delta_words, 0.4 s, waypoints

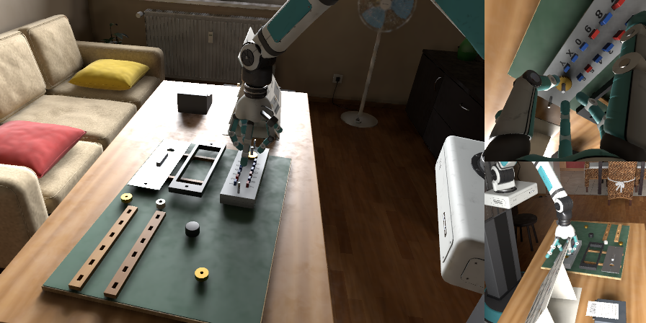R 52 510 908, 0 100 0, -88 0 48, 40, tips 0 -28 147, 112 -36 130, 16 23 147, -16 23 147, -111 -36 131. Base. Camera 591, 3 53 85, 100 -5 0

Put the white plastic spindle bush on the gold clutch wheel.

R left 111 up 16 near 102 ccw 10 close 3t500501499i500500500m499499500r500500500l497499497
